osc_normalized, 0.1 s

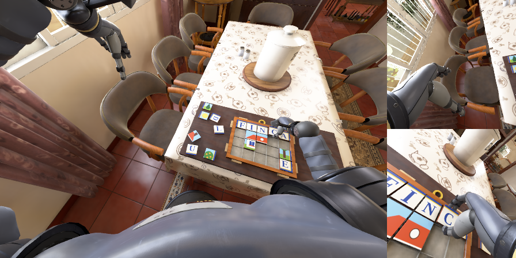R 405 -519 50, 5 -3 -100, 88 -48 6, 51, tips 15 13 124, 24 79 125, 6 79 125, -10 42 56, -22 42 51. L 539 131 420, 0 0 -100, -100 0 0, 96, tips 15 12 123, 21 -106 124, 4 -106 125, -13 -107 122, -28 -104 102. Base. Camera 118 -12 653, 53 -10 -84, -18 -98 0

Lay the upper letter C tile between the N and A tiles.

[0.001, -0.002, -0.012, 0.000, 0.000, 0.000, 0.25, 0.000, 0.000, 0.000, 0.000, 0.000, 0.000, 0.000, 0.000, 0.000, 0.000, 0.000, 0.000, 0.000, 0.000, 0.000, 0.000, 0.000, 0.000, 0.000, 0.000, 0.000, -1.00, 0.000, 0.000, 0.000, 0.000, 0.000, 0.000, 0.000, 0.000, 0.000, 0.000, 0.000, 0.000, 0.000, 0.000, 0.000, 0.000, 0.000, 0.000]
